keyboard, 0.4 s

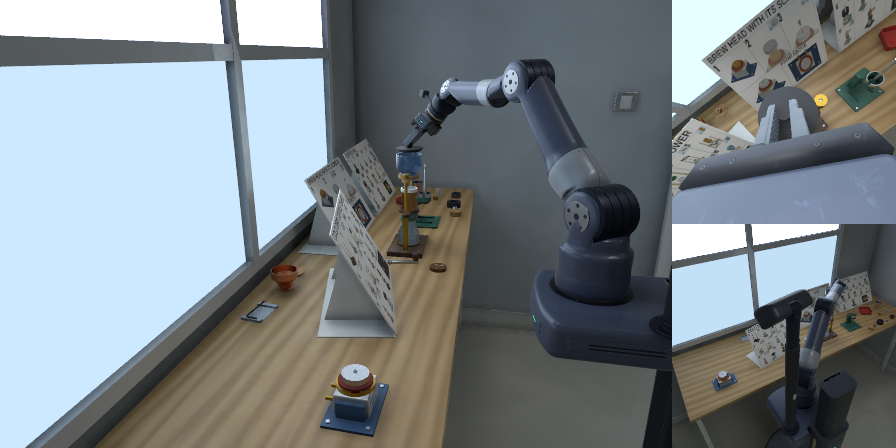R 233 265 1650, -54 72 43, 63 1 78, 18. Base. Camera 1420, -1 31 95, 100 4 0

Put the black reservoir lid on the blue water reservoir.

> a1 f8 w3 x17
